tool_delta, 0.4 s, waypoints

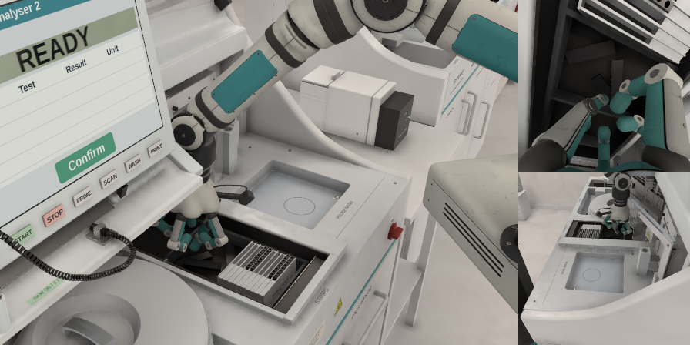R -96 756 967, -2 100 -3, -86 -3 -50, 20, tips 0 0 146, 26 -8 108, 16 22 108, -16 22 109, -26 -8 108. Camera 792, 2 52 85, 100 -4 0

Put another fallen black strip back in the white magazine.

R504503512499500500501i500500500m500501501r500500500l500500501
